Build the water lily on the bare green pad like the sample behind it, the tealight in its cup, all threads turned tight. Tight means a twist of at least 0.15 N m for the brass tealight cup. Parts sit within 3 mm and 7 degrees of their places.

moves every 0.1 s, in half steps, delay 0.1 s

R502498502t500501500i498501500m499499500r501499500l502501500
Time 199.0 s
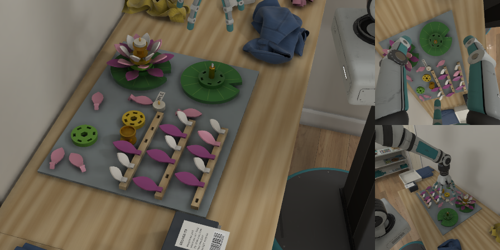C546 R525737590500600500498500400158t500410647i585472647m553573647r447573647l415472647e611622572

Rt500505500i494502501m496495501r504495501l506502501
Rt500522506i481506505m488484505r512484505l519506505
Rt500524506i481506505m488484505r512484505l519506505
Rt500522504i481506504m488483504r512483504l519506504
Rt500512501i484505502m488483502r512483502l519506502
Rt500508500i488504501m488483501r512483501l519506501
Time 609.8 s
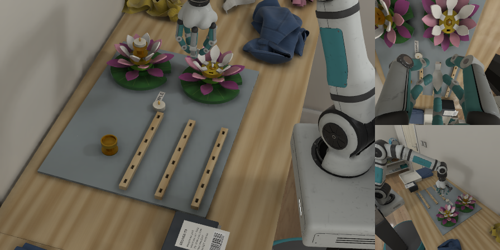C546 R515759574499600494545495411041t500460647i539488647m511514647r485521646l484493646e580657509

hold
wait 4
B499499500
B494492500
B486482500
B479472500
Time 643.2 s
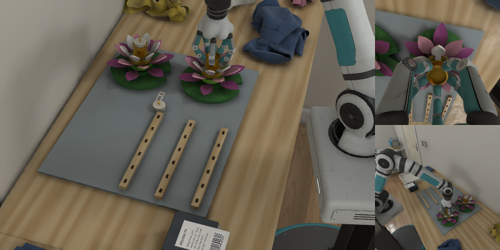C546 R530785600499600499547500412043t500470645i528491645m517523646r483523645l473491645e585665536

R500498500502564500500
R502498498500594500500
R502498498500602500500r505493497
R502498500500602500500
R502498500500604500500
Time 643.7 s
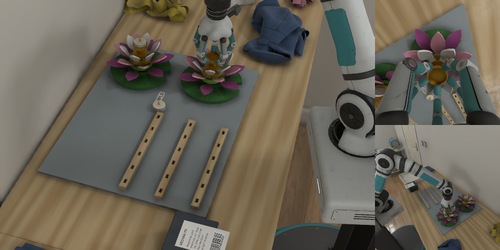C546 R530785600500600500470500405042t500471645i527491645m517523646r483523645l473491645e584665536

R502498498500604500500
R502498498500602500500
R502498500500602500500
R502498500500604500500
R502498498500604500500
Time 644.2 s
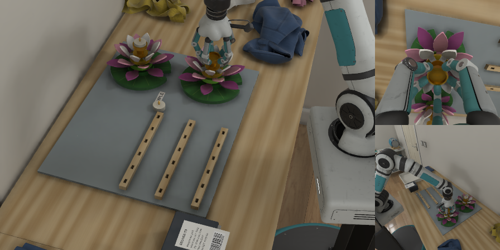C546 R530785600500600501407500463042t500471645i527491645m517523646r483523645l473491645e584665536

R502498498500602500500
R502498498500602502500
R502498498500604502500
R502496498500604500500
R502498498500602500500
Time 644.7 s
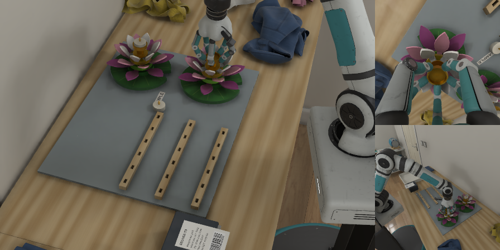C546 R530785600500600501417500556042t500471645i527491645m517523646r483523645l473491645e584665536

R502498498500602500500
R502496498500604500500
R502498498500604502500
R502498498500602502500
R502496498500602500500
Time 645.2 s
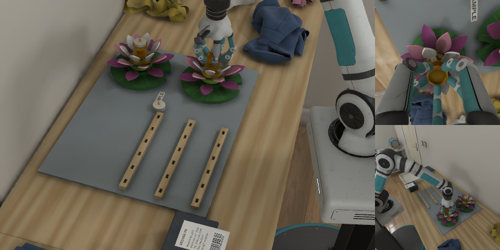C546 R530785600500600500510500600042t500471645i527491645m517523646r483523645l473491645e584665536

R502496498500602500500
R502496498500604500500
R502496498500604502500
R500498498500602502500i491505496l509502496
R500496498500602500500
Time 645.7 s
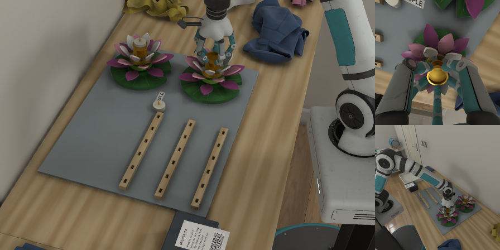C546 R530785600500600500588500548042t500471645i527491645m517523646r483523645l473491645e584665536

R502496498500604500500
R502496498500604500500
R502496498500602500500
R500496498500602500500
R502496498502580500500
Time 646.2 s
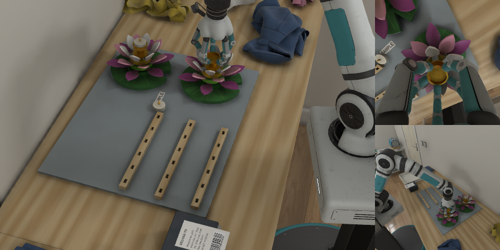C546 R530785600500600499589500454042t500471645i528491645m517523646r483523645l473491645e584665536

R502496498502538500500
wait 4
Ri491504496m494491496r506493496l509504496
hold
R500494498
hold
hold
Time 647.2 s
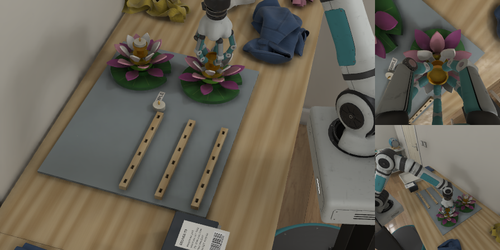C546 R530785600500600500580500440042t500471645i528491646m517524646r483523645l473491645e584665536

Rt500502499i495502498m497495498r503496498l504502498
Rt500499500i499500500m500499500r500499500l500500501
Ri501500500m500501500r500501500l499500500
Rt500499500m500501500r500501500l499500500
Rt500499500i501500500r499501500
Rm500500499l499499500
Rt500498500i501499500m501501499r499501500l498499500
Rt500499500
hold
Rt500499500i501500500m501501500r499501500l498500500
R504498500500478500500t500498501i502499500m501502501r499502501l498499501
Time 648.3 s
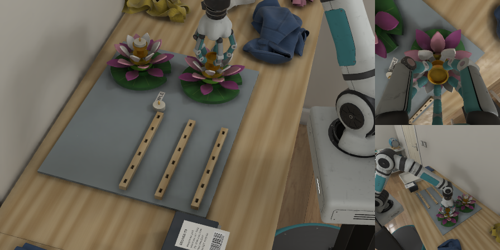C546 R529784600500600500580500440048t500468645i531490646m519526646r481526646l470490646e584665536

R504498500500436500500t500497501r498502501l497499501
R502498498500406500500
R500498498500398500500i501500500m501501500r499502500
R502498500500398500500l499500500
R502500500500398500500
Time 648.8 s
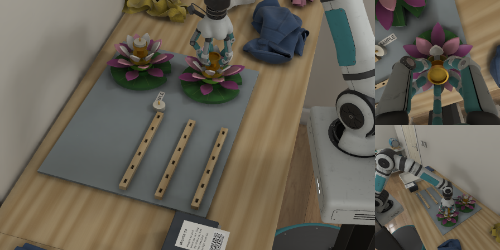C546 R529784600500600500600500496053t500465646i533489646m520528647r480528646l467489646e584665536

R502500500500398500500
R502498498500396500500
R502498498500396500500
R502498498500398500500
R502498500500398500500
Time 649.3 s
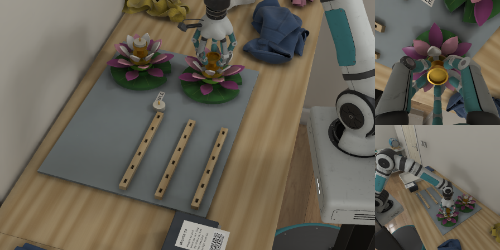C546 R530785600500600500551500586054t500465646i533490646m521529646r479529646l467489646e584665536

R502498500500398500500
R502498500500398500500
R502498498500396500500
R502498498500396500500
R502498500500398500500
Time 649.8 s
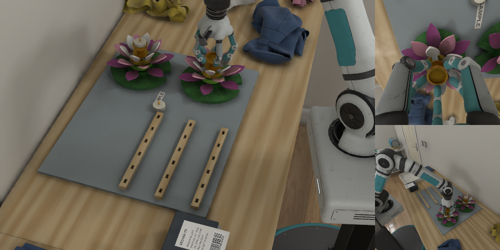C546 R530785600500600500466500594054t500465646i533490646m521529646r479529646l467489646e584665536

R502498500500398500500
R502498498500398500500
R502498498500398500500
R502498500500398500500
R502498500500396500500
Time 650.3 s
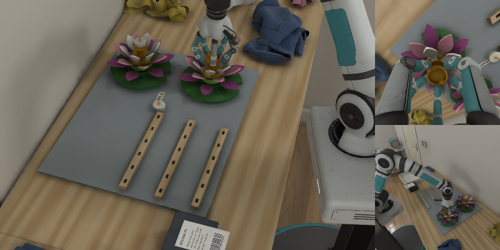C546 R530785600500600500403500525054t500465646i533490646m521529646r479529646l467489646e584664536

R502498498500396500500
R500498498500398500500
R500498498500398500500
R502498500502398500500
R502498500502398500500
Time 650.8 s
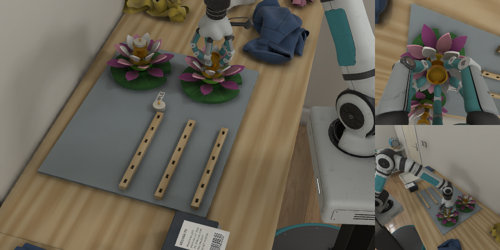C546 R529785600500600500425500434054t500465646i533490646m521529646r479529646l467489646e584665536

R502498498500396500500
R502498498500396500500
R502498500500398500500
R502498500500398500500
R502498500500420500500
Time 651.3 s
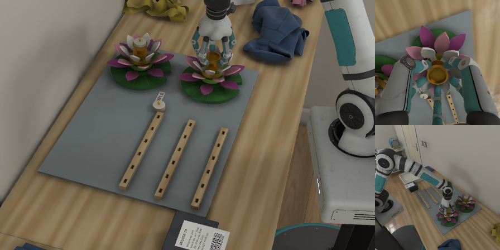C546 R529785600500600500523500403054t500465646i533490646m521529646r479529646l467489646e584665536

R502498498500462502500
hold
R502498500500500500500
R502498500
hold
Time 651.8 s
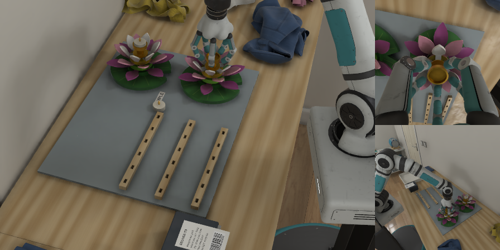C546 R529785600500600500548500412054t500465646i533490646m521529646r479529646l467489646e584665536

hold
hold
hold
R502500500
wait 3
Rt500503500i498501500m498497500r501498500l503501500
Rt500504500i496501500m497496500r502496500l504501500
Rt500504500l504501500
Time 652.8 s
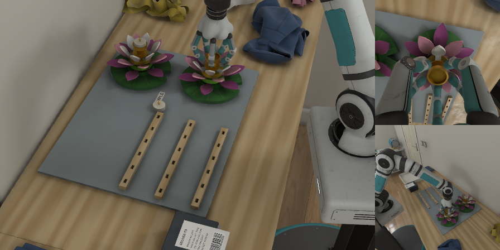C546 R530785600500600500548500412050t500468646i531490646m519527647r480527646l469490646e584665536

Rt500504500i496501500m497496500r503497500l504501500
Rt500501500i498500500m499498500r501499500
Rt500504499i494502498m496494498r504495498l506502498
Rt500507497i490503496m493491495r506492496l510503496
Ri489504495m493490494r506491495l511504495
R502498498500524500500t500507497m493491495r506492496
R502498498500564500500
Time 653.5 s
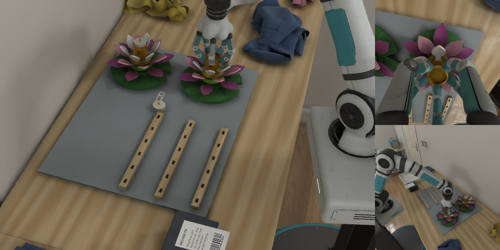C546 R530785600500600500548500412042t500471646i527491646m517524646r483523645l473491646e584665536

R502498498500592500500m494491496
R502498498500602500500r505493497
R502498498500604500500i491504496l509503496
R502498498500604500500
R502498498500602500500
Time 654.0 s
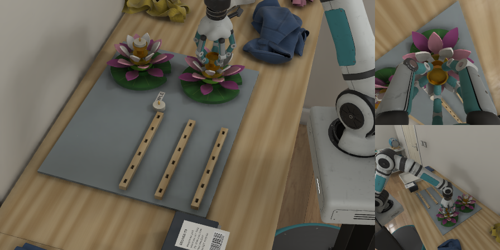C546 R530785600500600500460500408041t500471646i527491646m517523646r483523645l473491646e584665536

R502498498500602500500
R502498498500604500500
R502498498500604500500
R502498498500602500500
R502498498500602500500
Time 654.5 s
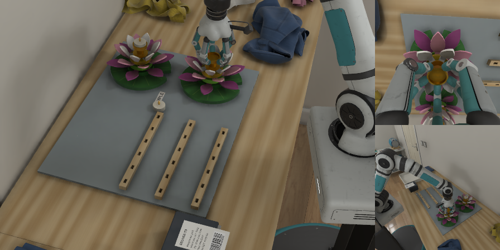C546 R530785600500600500404500472041t500471646i527491646m517523646r483523646l473491646e584665536

R500498498500602502500
R500498498500604502500
R502498498500604500500
R502498498500602500500
R500498498500602500500
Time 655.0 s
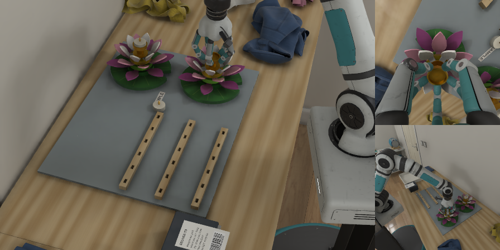C546 R530785600500600500423500564042t500472646i527491646m517523646r483523646l473491646e584665536

R502498500500604500500
R502498500500604500500
R502496498500602502500
R502496498500602502500m495491496l510502496
R500498498500604500500
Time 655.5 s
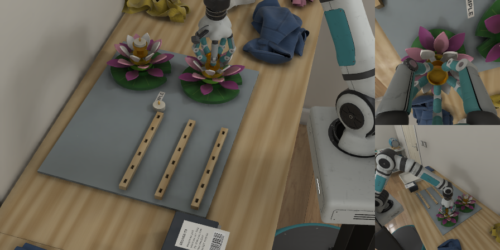C546 R530785600500600500510500600042t500472646i527491645m517524646r483523646l473491646e584665536

R500498498500604500500
R502496498500602500500
R502496500500602500500
R502498500500602500500
R502496498500604500500
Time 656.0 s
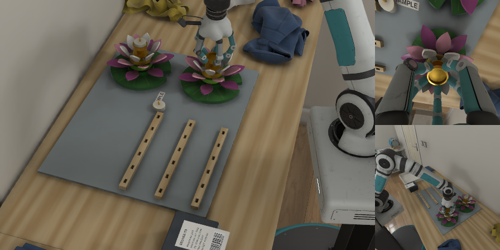C546 R530785600501600499588500548042t500472646i527491646m517523646r483523646l473491646e584665537

R502496498500604500500
R502498498502602500500
R502496498502602500500
R502496498500580500500
R502496500500538500500
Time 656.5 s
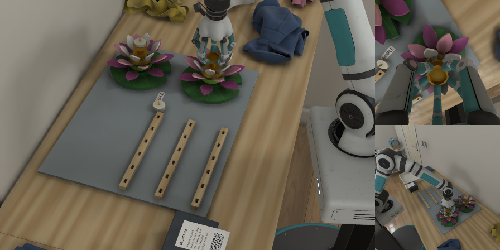C546 R530785600500600500589500454042t500472646i528491646m517523646r483523646l473491646e584665536

hold
hold
R502496498500500502500
hold
R502496498500500500500t500503499i495502498m497495498r503496498l505501498
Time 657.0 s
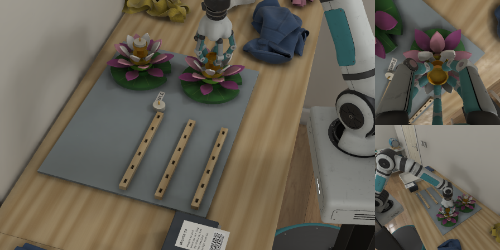C546 R530785600500600500580500439042t500472646i527491646m517523646r483523646l473491646e584665536

Rt500501500i499500500m499500500r500500501l501500500
Rt500499500i501500500m500501500r500501500l499500500
Rm500501500r499501500
R502498500t500499499i501500499m501500499l499500499
Rt500499500m501501500r499501500l499499500
Rt500497500i503499500m502502500r498502500l497499500
hold
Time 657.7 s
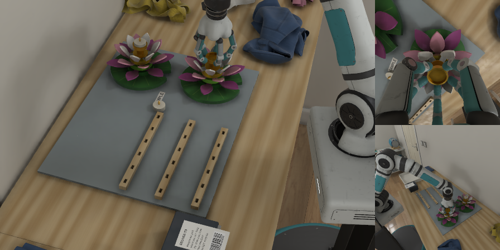C546 R530785600500600500580500439047t500469646i530490645m519526646r482525646l471490646e584665536

Rt500497500m502502500r499502500l497499500
Rr499502500l497499500
R502498498500478500500t500498500i501500500m501501500
R502498498500436500500i501500500m500501500
R502498498500408500500t500499501i501500501
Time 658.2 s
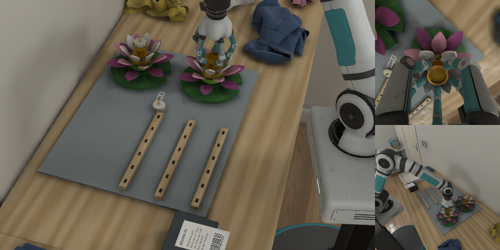C546 R530785600500600500591500459053t500465646i532489646m521528646r480528646l467489646e584665536

R502498500500402500500
R502498500500400500500r499501500
R502498498500400500500
R500498498500400502500
R500498500500400502500
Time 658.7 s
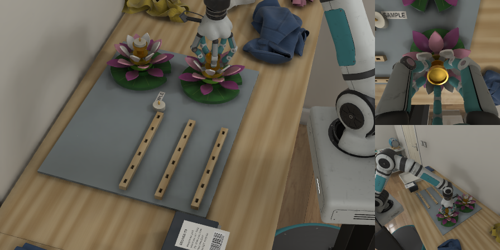C546 R529785600500600500587500550054t500465647i533489647m520528646r479529646l467489646e584665536

R502498500500400500500
R502498500500400500500
R502498498500400500500
R502498498500400500500
R502498498500400500500
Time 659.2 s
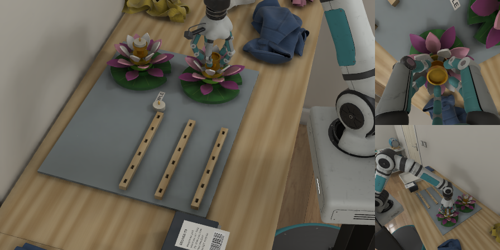C546 R529785600500600500510500600055t500465647i533489647m520528646r479529646l467489646e584665536

R502498500500400500500
R502498500500400500500
R502498500500400500500
R502498498500400500500
R502498498500400500500
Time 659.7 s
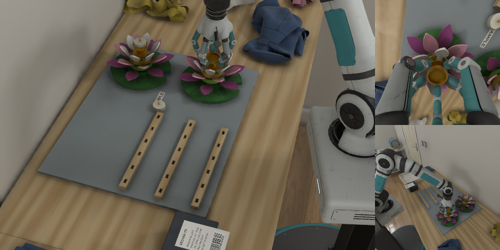C546 R530785600500600500425500566055t500465647i533489647m520528646r479529646l467489646e584665536

R502498500500400500500
R502498500500400500500
R502500498500400500500
R502498498500400500500
R502498500500400500500
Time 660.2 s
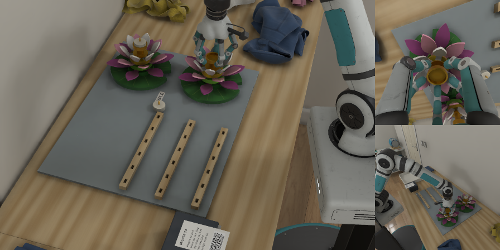C546 R530785600500600500403500477055t500465647i533489647m520528646r479529646l467489646e584665536

R502498500500400502500
R502498498500400502500
R502498498500400500500
R502498498502400500500
R502498500502400500500
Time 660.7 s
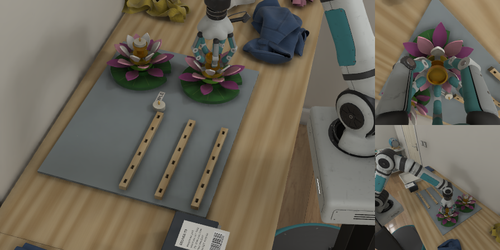C546 R530785600500600500454500411055t500465647i533489647m520528646r479529646l467489646e584665536

R502498500500422500500
R502498500500462500500
hold
R502498498
hold
Rt500504500i496501500m498497501r502498501l502501501
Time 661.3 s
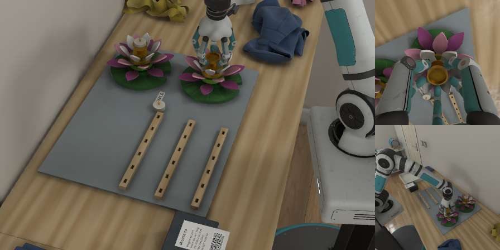C546 R530785600500600500497500400055t500465647i533489647m520528646r479529646l467489646e584665536

Rt500506500i495502500m497496501r502497501l503502501
Rt500506500i495502500m497496500r503496500l504502500
Rt500501499i499500499m499498499
Rt500504498i494502498m496494497r504495498l506502498
Rt500509496i489504495m493490495r507490495l511503495
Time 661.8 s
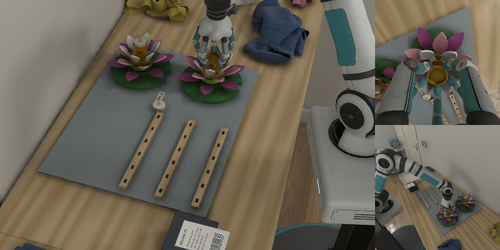C546 R530785600500600500497500400043t500470646i528491646m517524646r483524646l472491646e584665536

Rt500512495i484505493m490486493r509487493l515505493
Rt500512495
R500496498500520500500
R500496498500554500500
R500496500500576500500
R500496500500584502500l514503494
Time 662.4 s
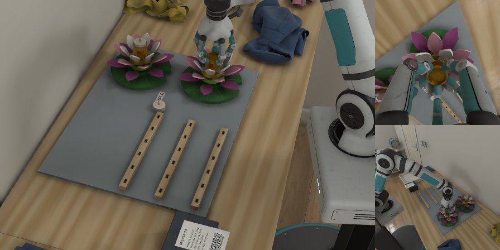C546 R530785600500600500471500404041t500471646i527491646m517522646r484523645l472492645e584665536

R502496498500586502500
R502496498500586500500
R500496500500584500500
R500496500500584500500
R502496498500566500500
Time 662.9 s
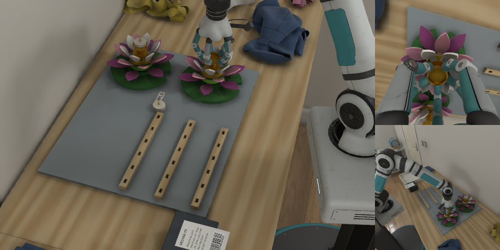C546 R530785600500600500411500455041t500471646i527491646m517522646r484523645l473492645e584665536

R502496498500532500500
hold
hold
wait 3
Ri486506493m490489493r507488494l514502494
hold
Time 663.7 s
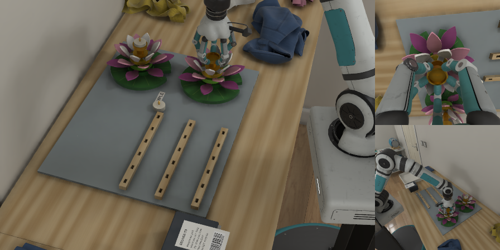C546 R530785600500600500403500475041t500471646i527491646m517522646r484523645l472492645e584665536

hold
R502496498500536502500t500517492i478507488m486482488r512482489l522505489
R502498500500572500500t500520490i474509485m484478485r515479486l526506486
R502498500500586500500r515478486
R502498498500580500500m483478485
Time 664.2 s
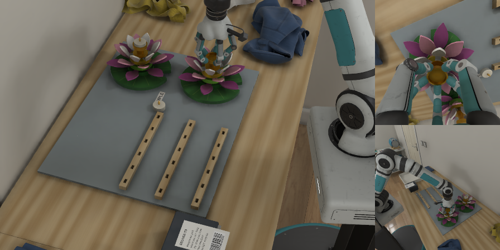C546 R530785600500600500402500518040t500472646i526492645m516522645r484523645l473491645e584665536

R502498498500550500500
R502498498500518500500
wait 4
R502500500
hold
hold
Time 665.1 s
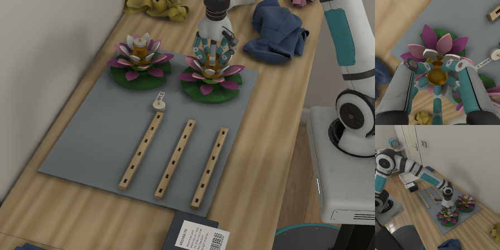C546 R530785600500600500408500539039t500472646i526492645m516522645r484522645l473491645e584665536

R502500498500524500500
R502500498500546500500
R502500500500554500500
R502500500500552500500
R502500498500532502500
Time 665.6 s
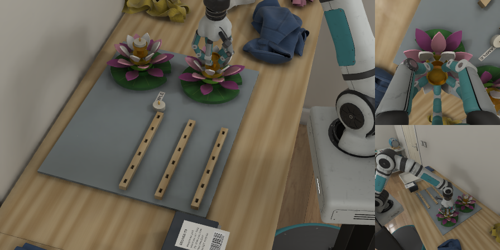C546 R529785600501600500425501566039t500472646i526492645m515522645r483522645l473491645e584665537

hold
R504500498500502500500
hold
Ri474507485m485478485l527506485
R502500498500504500500
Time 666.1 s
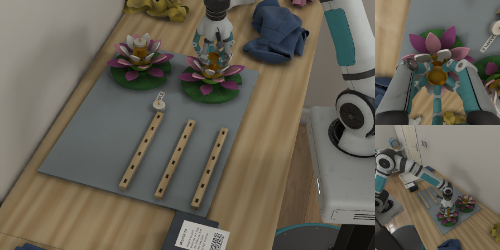C546 R529786600500600500432500573039t500472646i526492645m515522645r483522645l473491645e584665536

R502500498500522500500
R502500498500544500500
R502500498500554500500
R504500498500550500500
R504500498500532500500
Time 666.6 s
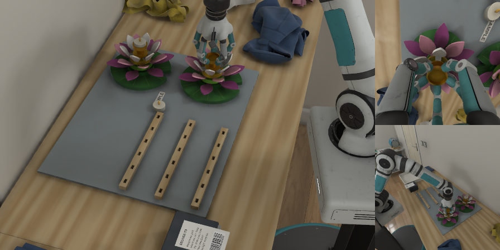C546 R529786600501600500458500591039t500472646i526492645m516522645r483522645l473491645e584665537

hold
hold
R502500498500522500500
R502500498500546500500
R504500498500554500500
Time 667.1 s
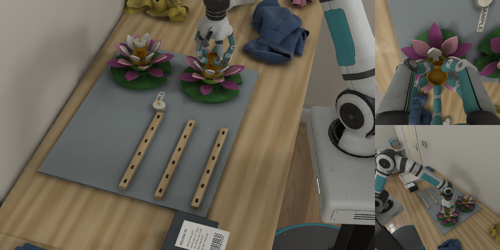C546 R529786600501600500478500598039t500472646i526491645m516522645r484522645l473491645e584665537

R504500498500550500500
R502500498502532500500
Rt500520489
R502500498500502500500
hold
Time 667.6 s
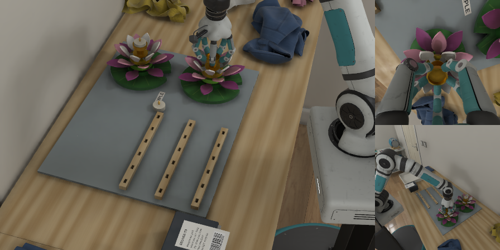C546 R529786600501600500507500600039t500472646i526491645m516522645r484523645l473491645e584665537

R502500498500504500500
R504500498500522500500
R502500498500544500500
R502500498500554500500
R502500498500552500500
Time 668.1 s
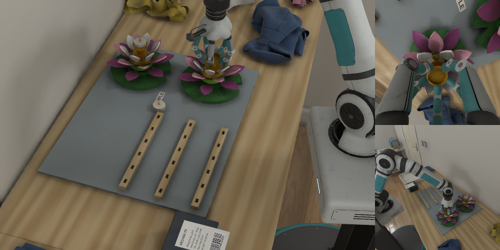C546 R530786600501600500524500597039t500472645i526491645m516522645r484523645l473492645e584665537

R502500498500532500500
hold
hold
R502500498500524500500
R502500498500546500500
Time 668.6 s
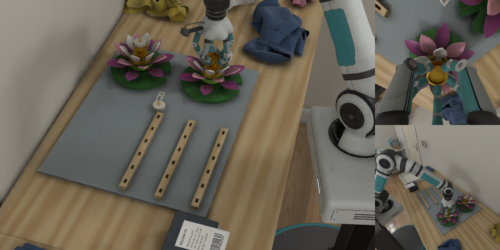C546 R530786600501600500549500587039t500472645i526491645m516522645r484523645l473492645e584665537

R502500498500554500500
R502500498500552500500
R502500496500532500500
R502500496500512500500r513478486l527504485
hold
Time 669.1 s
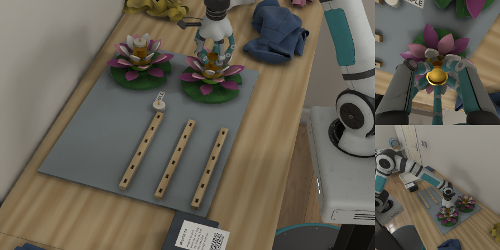C546 R530786600500600499578500563039t500472645i526491645m516522645r484523645l473492645e584665537

hold
R502500498500522500500
R502500498500546500500
R502500496500554500500
R502500496500552500500
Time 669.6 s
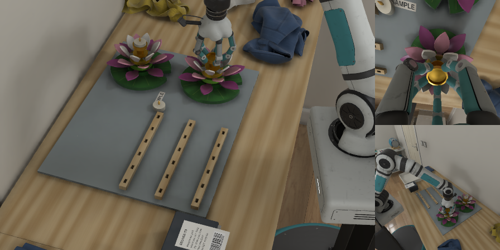C546 R530786600500600499590500543039t500472645i526491645m516522645r483522645l473491645e584665537

R502500496500532500500
R502500496500512500500
hold
hold
R502500496500522500500
